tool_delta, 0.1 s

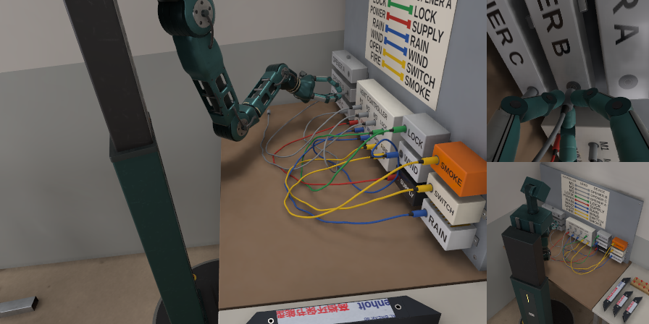R 284 479 1184, 96 27 -2, 17 -69 -71, 9, tips 0 -13 152, 11 6 152, -12 7 152. Base. Camera 605, -6 52 85, 99 11 0

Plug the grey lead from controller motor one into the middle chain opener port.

R502502511500500500491t500516491i480488486m521488486 B500500500
